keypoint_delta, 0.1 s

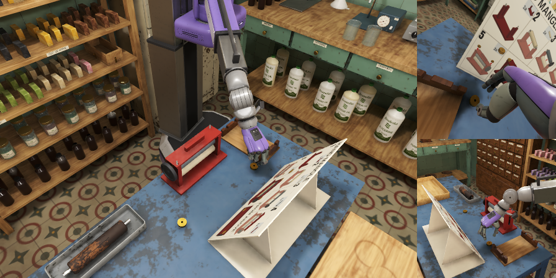R 187 786 667, -2 100 3, 55 4 -83, 37, tips 15 22 121, 23 73 123, 6 73 123, -9 31 79, -18 32 70. Base. Camera 852, 1 72 69, 100 -2 0

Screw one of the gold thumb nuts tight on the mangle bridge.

R500503500498500504502501496t500500500r500500499l500500501 B500500500
